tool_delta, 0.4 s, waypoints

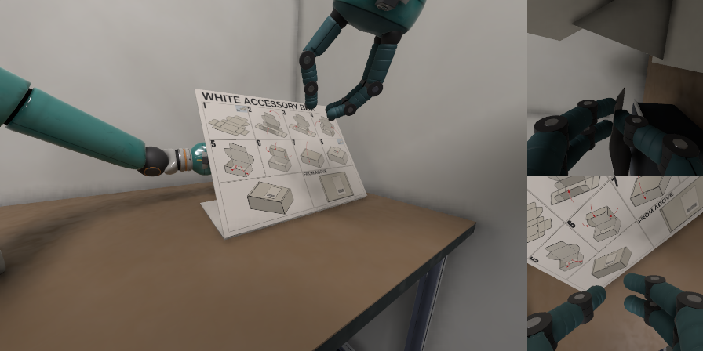R 88 -49 271, -30 84 46, 94 34 -1, 16, tips 0 -17 145, 12 16 146, -12 16 146. L -65 58 536, 87 1 49, 0 100 -2, 0, tips 0 6 146, 12 -6 147, -12 -8 146. Base. Head 0 12. Camera 967, 0 21 98, 100 0 0

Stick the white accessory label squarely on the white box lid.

R500500500500500500501t500500500i500500500m500500500 L509463442500497500500t500487494i500511495m500508497 B500500500 E499501
